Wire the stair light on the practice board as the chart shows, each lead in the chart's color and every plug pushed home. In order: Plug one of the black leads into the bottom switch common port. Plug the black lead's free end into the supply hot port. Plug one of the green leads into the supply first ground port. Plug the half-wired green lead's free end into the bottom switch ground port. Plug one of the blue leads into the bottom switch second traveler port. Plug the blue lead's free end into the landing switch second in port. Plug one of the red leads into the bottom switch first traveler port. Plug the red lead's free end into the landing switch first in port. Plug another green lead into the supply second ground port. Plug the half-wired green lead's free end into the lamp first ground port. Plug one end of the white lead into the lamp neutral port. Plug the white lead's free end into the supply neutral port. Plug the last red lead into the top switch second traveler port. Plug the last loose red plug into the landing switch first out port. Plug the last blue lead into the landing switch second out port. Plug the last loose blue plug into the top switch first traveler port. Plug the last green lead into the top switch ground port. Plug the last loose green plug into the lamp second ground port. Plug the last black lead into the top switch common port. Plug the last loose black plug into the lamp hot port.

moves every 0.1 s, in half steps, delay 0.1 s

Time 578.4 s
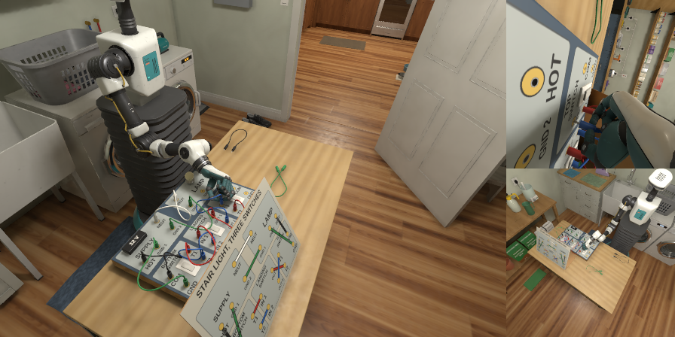C542 R479691414508552415600500510001t518536606i518558607m506546563r490543556l478542550e391689494

Ri503487492
hold
Ri497485490
Rt503510495i502488492
Rt503506498i502492495m500500499r500500499
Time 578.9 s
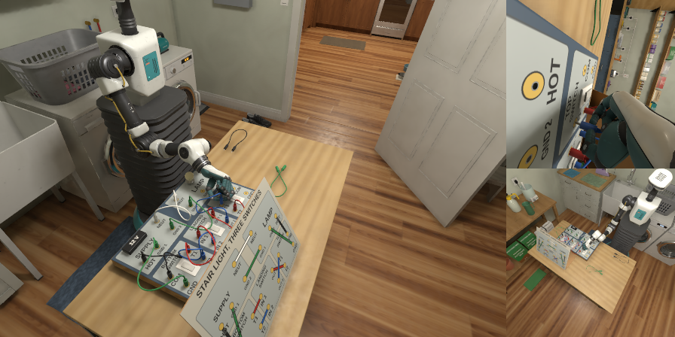C542 R479692414508554416600500510000t517537606i518559608m506546563r490543556l478542550e391689494

R501496503t502504499i501493496
R499500504t502506498i501491494
R501506506t502507497
R499510504t502508496i502491494m500500501
R498512503t501511495i502489493
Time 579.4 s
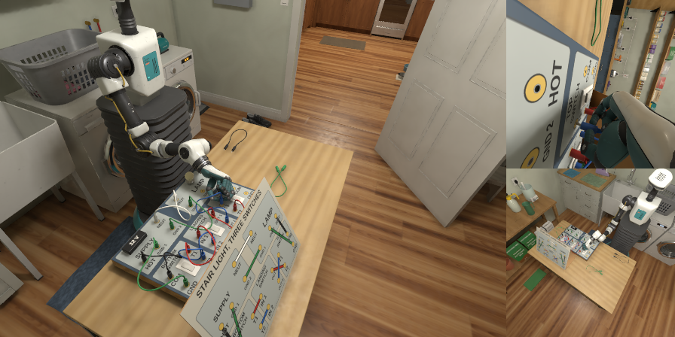C542 R479693415508554416600500510001t518536606i518558607m506546562r490543555l478542550e391689494

R498516503t502513494i503487493
R496516502t502515493i503486491
R495518504t503516491i504484489
R496522502t503518490i504482488
R496524502t504518489i504481487
